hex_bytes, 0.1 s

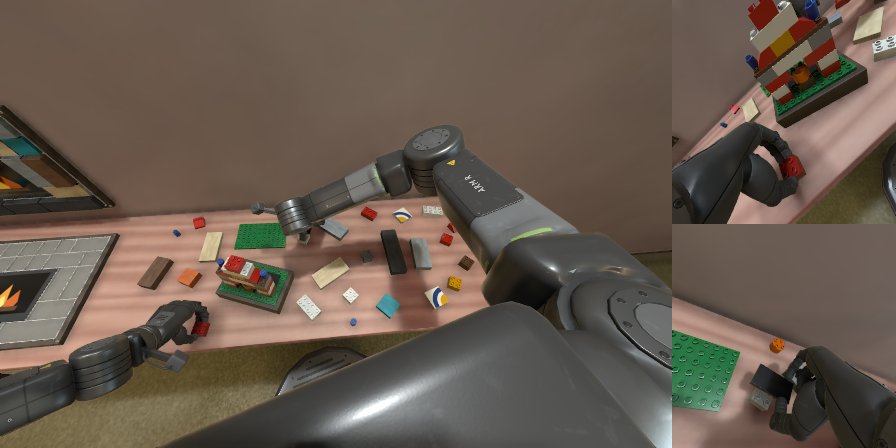R -87 614 421, -4 100 -2, 25 3 97, 15, tips 17 26 106, 17 68 107, 6 45 63, -10 43 56, -22 42 50. L -345 637 143, 0 100 0, -10 0 -100, 26, tips 16 -25 124, 24 -67 125, 6 -66 125, -10 -43 56, -22 -42 51. Base. Head -20 54. Camera 663, 0 81 59, 100 0 0

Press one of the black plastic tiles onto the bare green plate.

9168108387FD80B73BFE9800800800800800800800800800800800800800800800800800800800800800E1C800800800800800800800800800800800800800800800800800800800800
